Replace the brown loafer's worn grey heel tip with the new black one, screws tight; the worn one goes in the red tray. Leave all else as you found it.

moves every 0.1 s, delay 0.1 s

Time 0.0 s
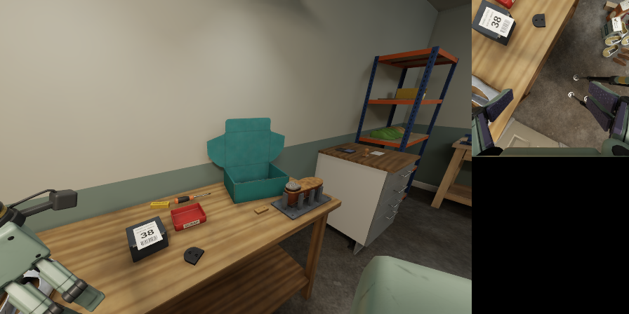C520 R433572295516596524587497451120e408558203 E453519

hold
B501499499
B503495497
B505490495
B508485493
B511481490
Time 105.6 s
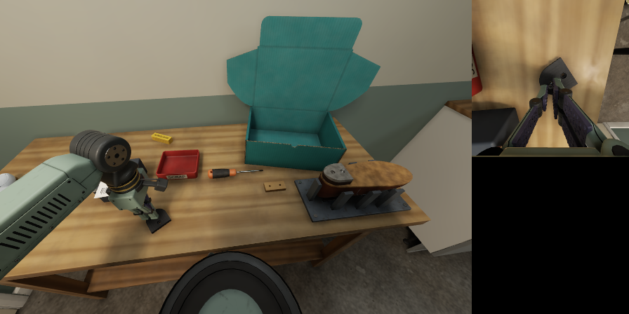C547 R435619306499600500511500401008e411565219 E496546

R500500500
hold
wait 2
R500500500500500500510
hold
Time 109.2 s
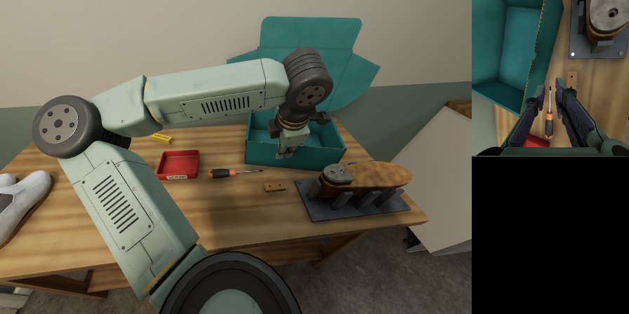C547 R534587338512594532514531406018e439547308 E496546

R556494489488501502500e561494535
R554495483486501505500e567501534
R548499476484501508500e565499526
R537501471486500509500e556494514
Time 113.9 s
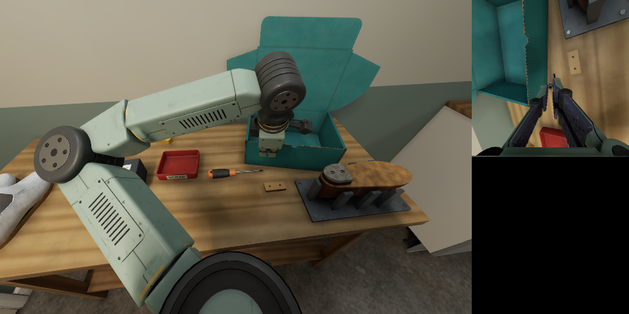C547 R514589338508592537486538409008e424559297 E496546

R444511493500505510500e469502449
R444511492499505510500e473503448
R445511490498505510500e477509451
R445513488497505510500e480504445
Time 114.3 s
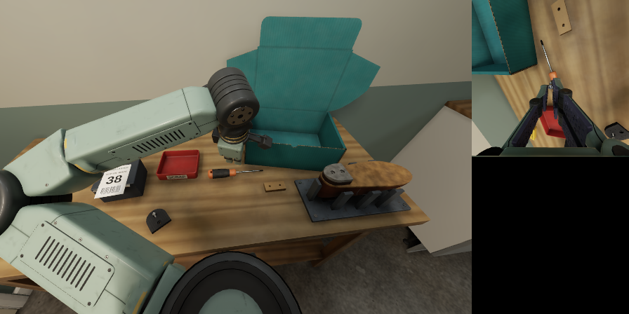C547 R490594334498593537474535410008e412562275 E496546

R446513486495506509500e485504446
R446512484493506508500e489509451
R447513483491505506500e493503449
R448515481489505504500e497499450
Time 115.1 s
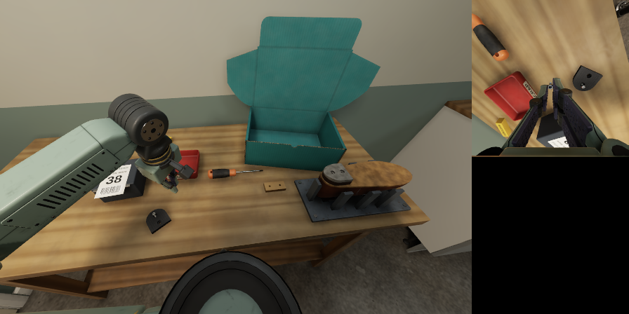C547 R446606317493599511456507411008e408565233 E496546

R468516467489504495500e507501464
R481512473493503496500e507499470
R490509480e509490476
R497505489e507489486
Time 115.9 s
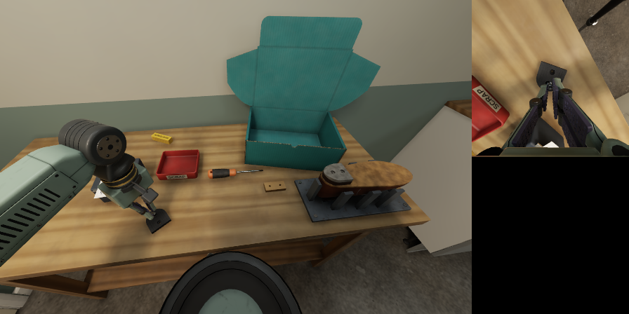C547 R437612304499600500452500412008e412562218 E496546

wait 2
R505503496
R510506492
R509509493
R505511496
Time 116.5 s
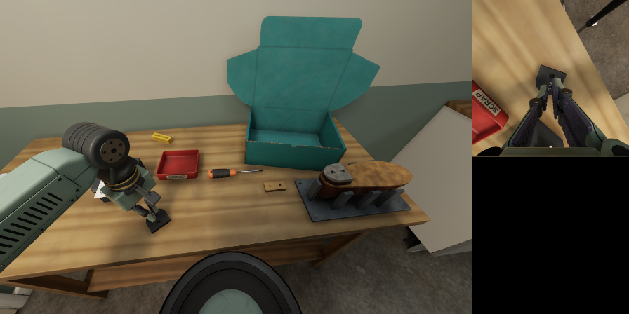C547 R439613303499600500452500412008e413563217 E496546

R502511498
R500509500
R500508500
R500507500
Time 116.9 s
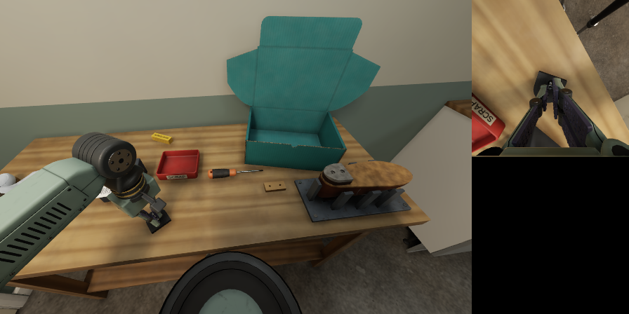C547 R440618302499600500452500412008e412565216 E496546

hold
R500501500
hold
hold
R500500500500500500510
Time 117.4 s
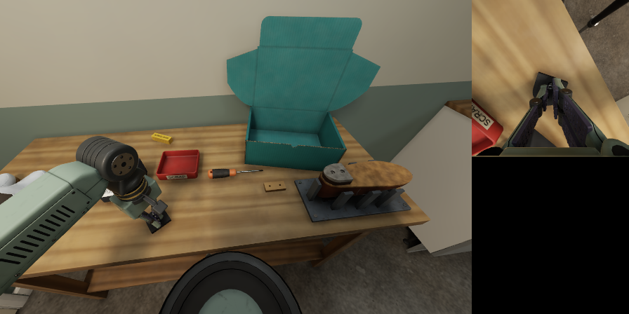C547 R440620302499600500452500412008e412566216 E496546

hold
hold
hold
hold
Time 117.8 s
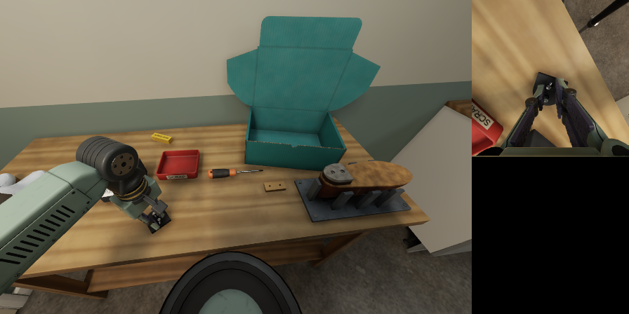C547 R440619302499600500452500412018e412566216 E496546

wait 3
R500497500
R500494500
R500492500
R500491501500500500540
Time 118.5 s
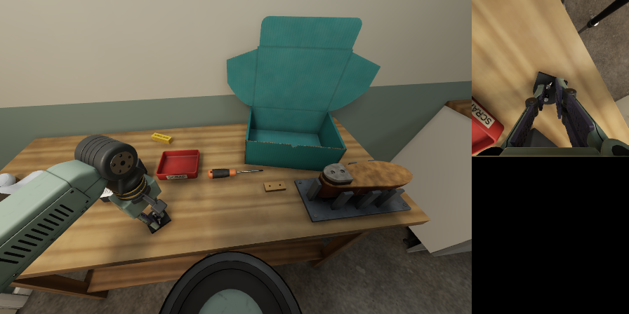C547 R440618302499600500452500412018e412565216 E496546

R503490508500500500540
R507489517501499501540
R517485527505498503540
R527481532509497505540
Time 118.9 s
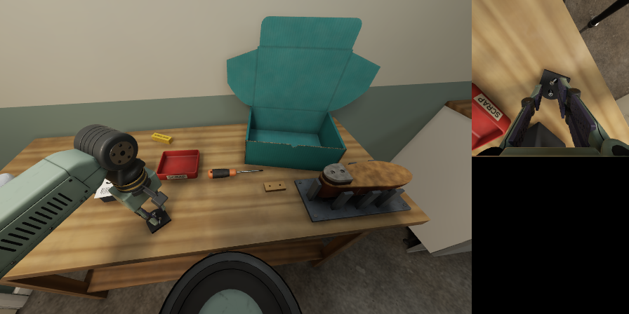C547 R441614305499600501453500412032e412562220 E496546

R536479532512496506536
R542478530514495504500
R547479527514495502500
R549480524513495499500
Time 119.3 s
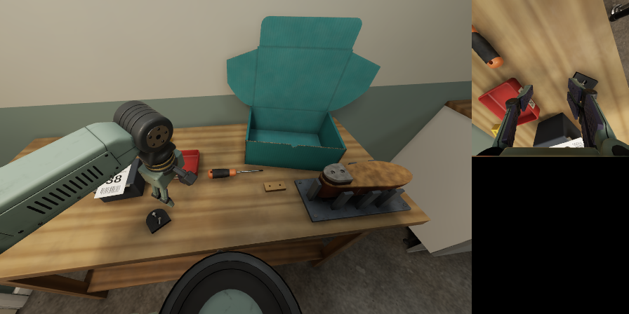C547 R458604320490598518458513410071e411550237 E496546

R551481522512494496500e501492541
R551483519510494494500e502495544
R552484517508495492500e504498547
R553484515506495491500e507502553
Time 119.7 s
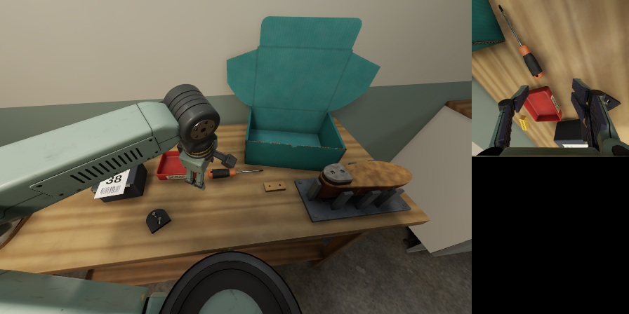C547 R477597328492594532466527410076e412547251 E496546

R555484513503495491500e510506561
R555485512502495490500e517500558
R554487510501495490500e521500554
R555487508500495490500e526499553
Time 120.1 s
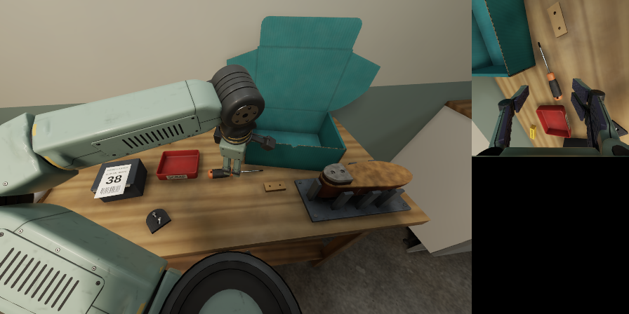C547 R500590333501593537477536409076e417547275 E496546

R557487508499495491500e531502556
R556488506498494491500e535498550
R556489503496494492500e540501549
R556490501494494493500e544496544
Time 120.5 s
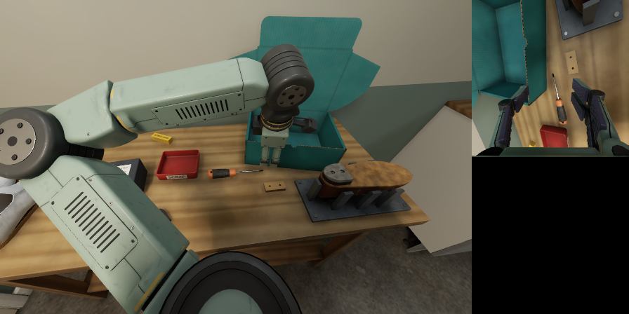C547 R527584337511593535492536407076e435546303 E496546

R557492499491494495500e550498543
R557493496489493498500e556497540
R555497490486493502500e562492533
R552500484484493505500e563487524
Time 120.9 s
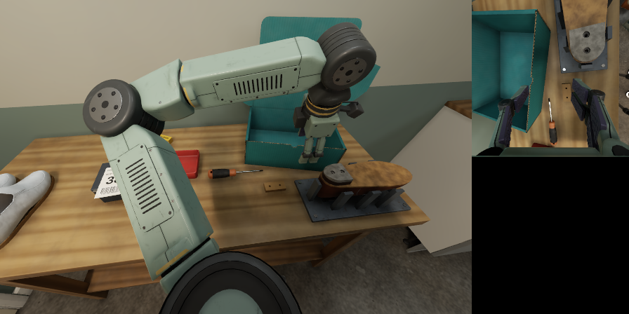C547 R548581336513596524502524403076e452545317 E496546

R544505476485494507500e558489517
R532510472487495508500
R517511475492497506500
R507509481
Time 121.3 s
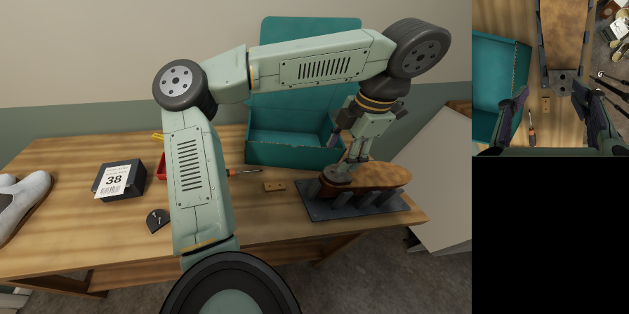C547 R567583327502600503510503401076e477540325 E496546

R501505489499500500500
R499502496
hold
hold
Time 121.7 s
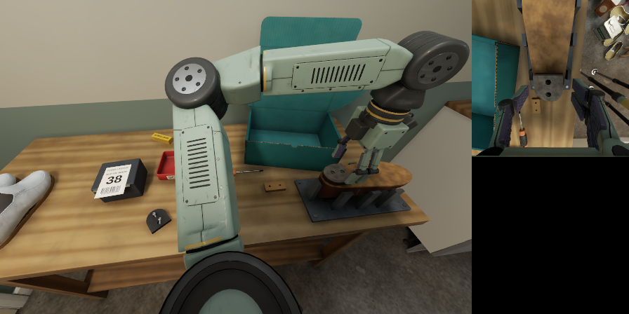C547 R568586322499600500511500401076e480540325 E496546

hold
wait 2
R500506502
R500512504
R500514503
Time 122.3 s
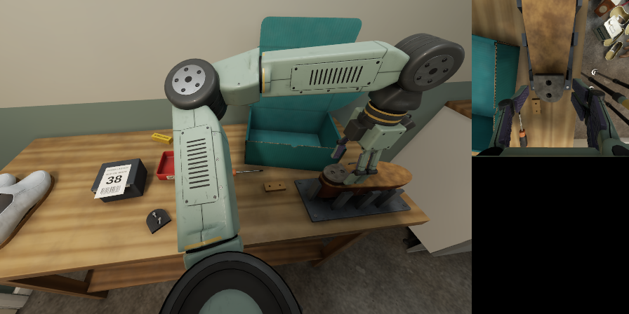C547 R568587322500600500510500401076e479541326 E496546

R500511501
R500506500
hold
hold
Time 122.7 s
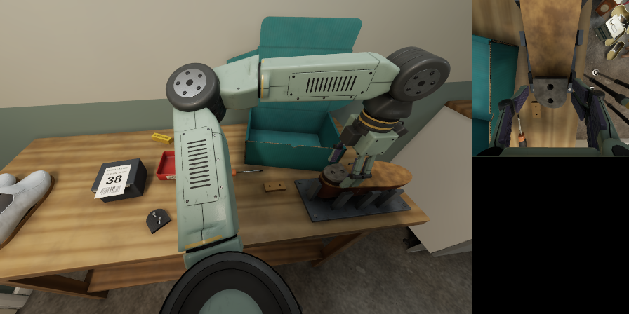C547 R568591323500600500510500401076e479543327 E496546

R500500500500500500474
hold
hold
hold
hold
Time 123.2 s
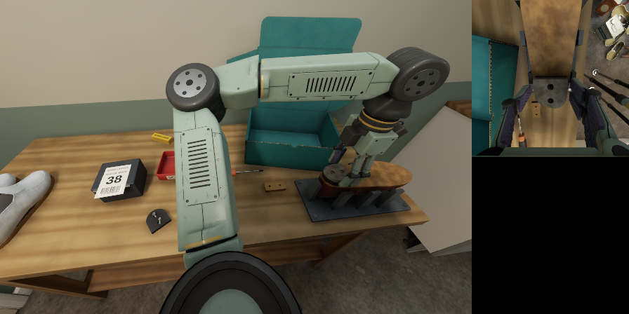C547 R568591323500600500511500401066e479543326 E496546

hold
hold
hold
hold
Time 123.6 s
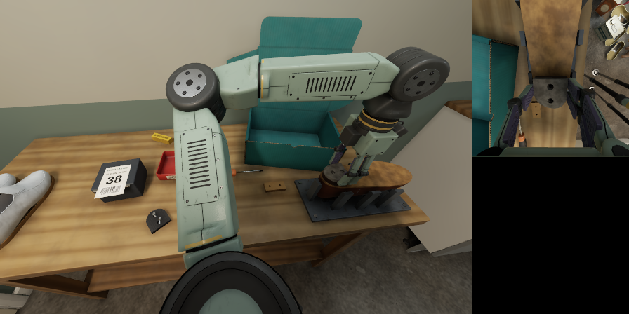C547 R568591323500600500511500401059e479543326 E496546

hold
R500498500
R500495500
R500493500
R498492500
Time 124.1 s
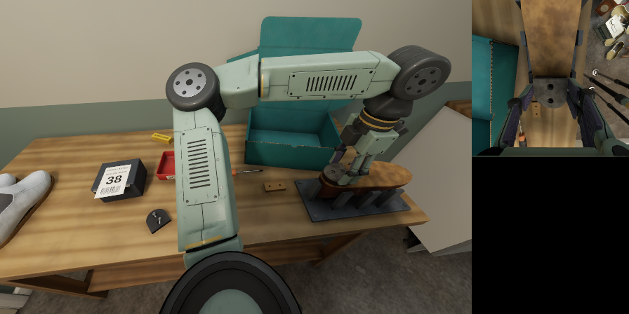C547 R568590323500600500511500401059e479542326 E496546

R490492503504500497500e486506500
R479492507508500493500e470516499
R466495511512500491500e451517492
R455498515515500491500e439516483
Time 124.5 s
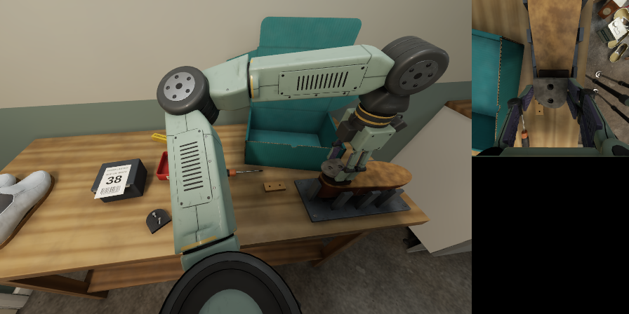C547 R564587324505600506510505401059e473545326 E496546

R449500516515500494500
R446502516513500497500e439512469
R447503516510500500500e447510466
R447504516508500503500
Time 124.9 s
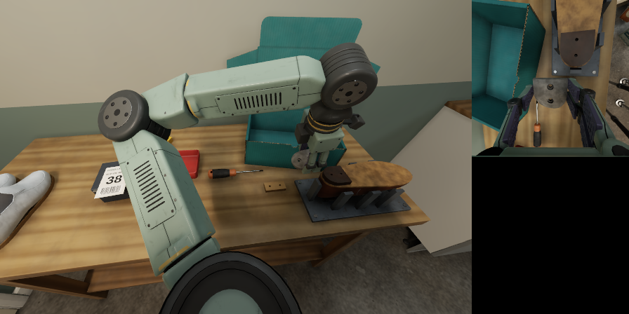C547 R543587331515595527512525404059e446551316 E496546

R446505516506499505500
R446506516504499506500
R446506515503499506500
R446507515502499507500
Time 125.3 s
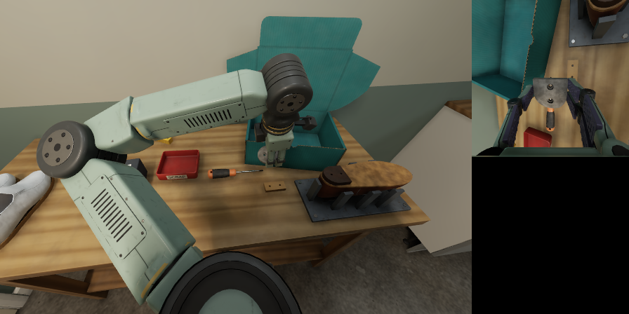C547 R520589338510593536511535407059e428558302 E496546

R446507516501498507500e475508465
R446508516500498507500e479506466
R446508515499499507500e482507468
R446509515498499506500e485496464
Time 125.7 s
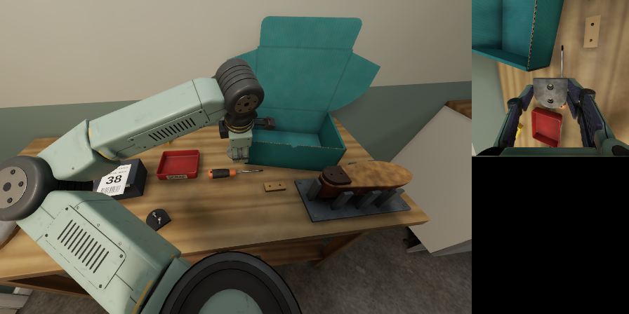C547 R497592344501593538509538408059e417563287 E496546

R446509515495499505500e489494469
R447509514493499505500
R446512514490500503500
R449513514487500500500e498496491
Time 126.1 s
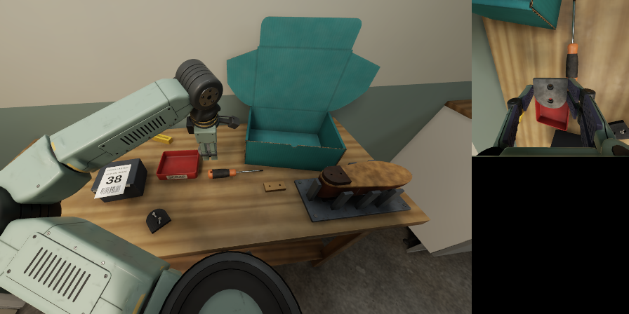C547 R470597351493595530507530405059e411564273 E496546

R451514513484500498500e501490497
R455515511483500497500e504486503
R467515508486500496500e505487506
R480513505490500497500e504494507
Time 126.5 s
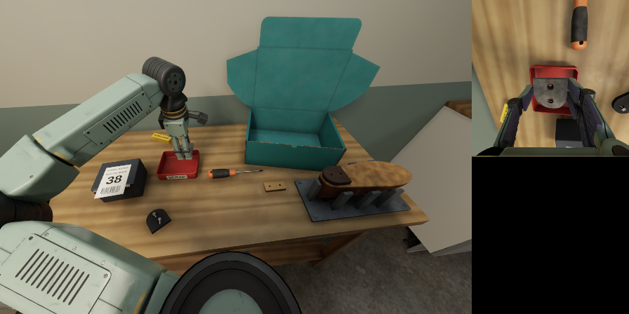C547 R452602356496600509507509401059e412561273 E496546

R491508503495500498500e502499505
Re501500503
hold
hold
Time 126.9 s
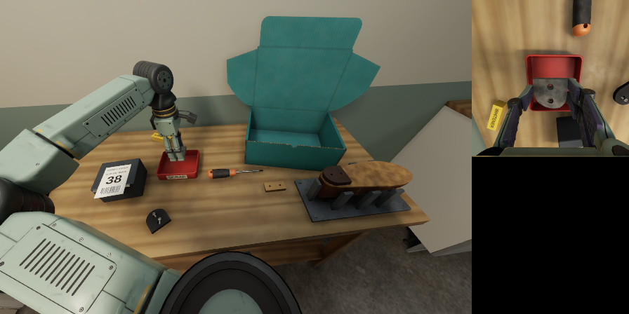C547 R446606357500600500507500400059e413559275 E496546

hold
hold
hold
R500507497
R500515495
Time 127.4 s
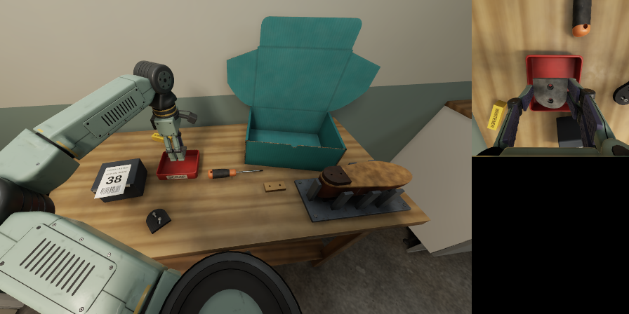C547 R447607357500600500507500400059e412560274 E496546

R500522495
R500524497
R500524498
R500522500
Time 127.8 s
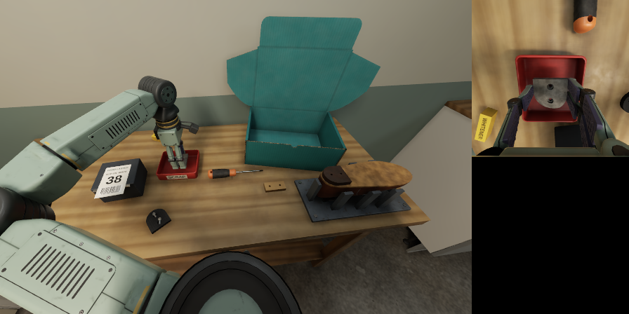C547 R447617355500600500507500400059e411565273 E496546

R500516500
R500509500
R500505500
hold
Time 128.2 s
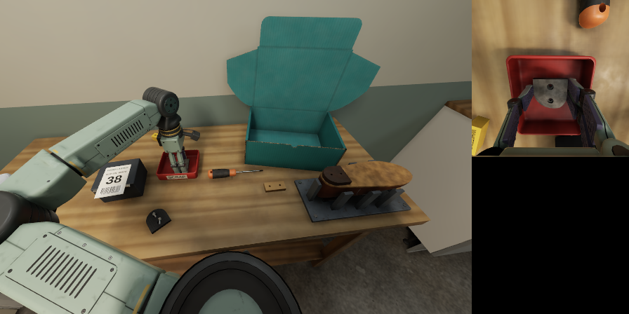C547 R447622355500600500507500400059e411567273 E496546

hold
R500500500500500500510
R500500500500500500508
hold
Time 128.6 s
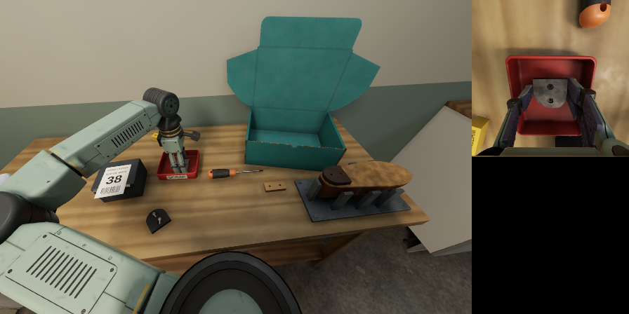C547 R447622355500600500507500400062e411567273 E496546

hold
hold
hold
R500493500
R500485500
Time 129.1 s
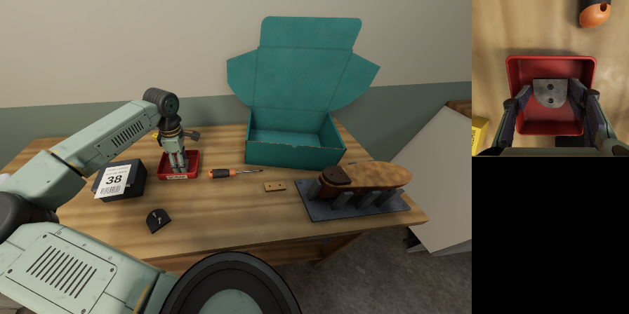C547 R447621355500600500507500400067e411567273 E496546

R500480500
R500478499501500501509
R499480494506503504500
R498484487513507507500
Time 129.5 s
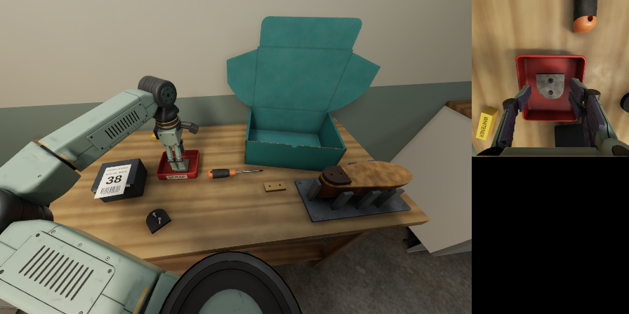C547 R446613355499600502507502400071e411563272 E496546

R496487477518512511500
R494489469519516514500
R493491459513520514500
R493494452505522514500
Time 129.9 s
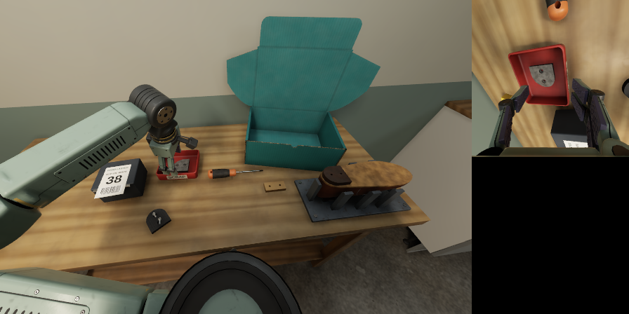C547 R445607344484595529484526405076e408561253 E496546

R492498448497523513500
R492502447491524510500e506508451
R493506447485524505500e506512458
R493510447480523500500e506512465
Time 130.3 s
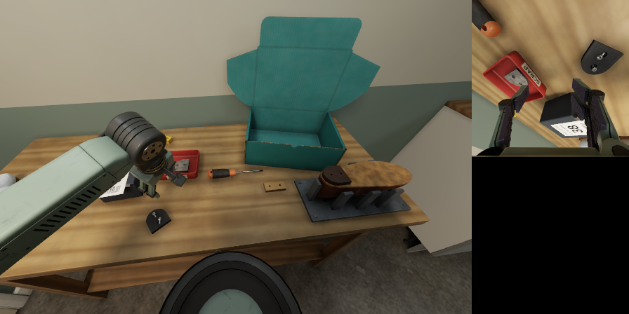C547 R442607322479593531449516415076e409563229 E496546

R494515454477521493500e504510477
R496518464478517488500e502509490
R498519476483511488500e502500496
R499517488489505492500e502490499
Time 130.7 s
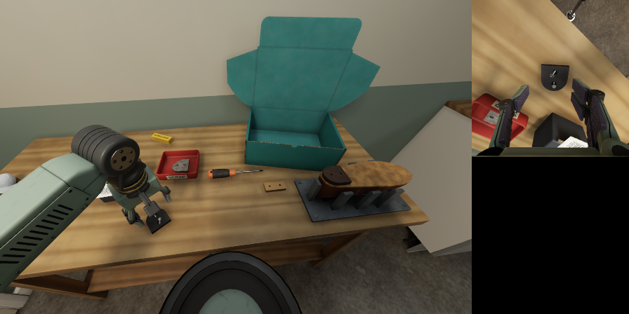C547 R440613304494600507428501431076e411569217 E496546

R500511495494502496500e501491500
hold
R500500500
hold
hold
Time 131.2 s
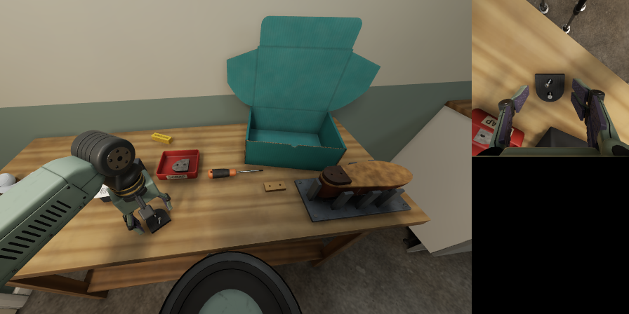C547 R440617302500600500426500433076e412566217 E496546

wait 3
R500506500
R501512500500501500500
R501515500
R501513500
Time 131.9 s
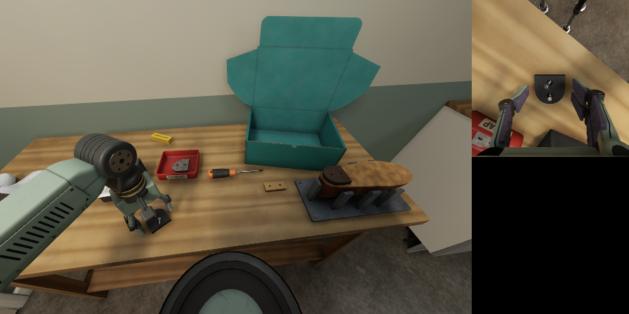C547 R440620302500600500425500434076e411568217 E496546

R500508500
R500503500
hold
R500500500500500500474
